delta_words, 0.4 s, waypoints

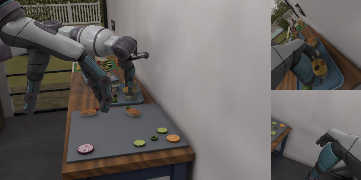R -139 184 466, 1 100 0, 100 -1 9, 119, tips 21 -14 152, 30 130 154, 6 130 155. L -44 421 1268, -1 100 1, 8 1 -100, 68, tips 21 -12 153, 34 -101 155, 9 -101 154. Camera 496, -1 33 94, 100 3 0

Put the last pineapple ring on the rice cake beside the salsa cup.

R right 0t500500500i500500500 L down 5 tipaway 0 close 3t500498500i500501500m500501500
